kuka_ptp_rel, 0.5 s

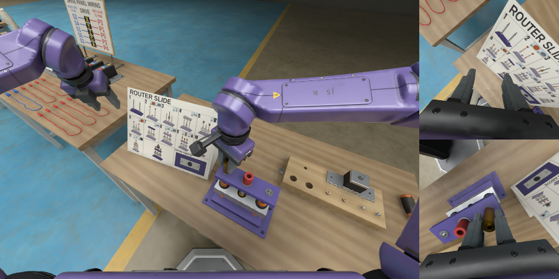R joints 132 31 71 119 96 93 -81, 362 -51 249, 0 0 -100, 75 66 0, 24. L joints 148 57 46 101 77 94 16, 545 331 315, 34 6 -94, 18 -98 0, 51. Torso joints 685. Base. Head 0 50. Camera 127 0 637, 64 0 -77, 0 -100 0

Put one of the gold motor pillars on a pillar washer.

R: PTP_REL {A1 0.75, A2 -0.33, A3 -0.66, A4 -0.07, A5 0.88, A6 -0.56, A7 33.31}
R: GRIP(0.2)
L: PTP_REL {A1 -0.01, A2 -0.02, A3 0.01, A4 -0.06, A5 0.02, A6 0.01, A7 -0.05}
